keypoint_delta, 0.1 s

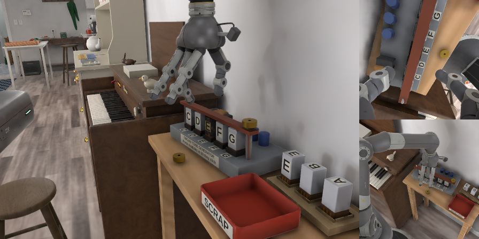R 50 172 722, 0 100 0, -76 0 -65, 75, tips 0 -57 176, 30 125 157, 0 41 178, -30 123 158. Camera 1130, -1 32 95, 100 4 0

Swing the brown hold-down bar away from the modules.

R509515507502499481500500521t500510500i500500500m500497500r500501499
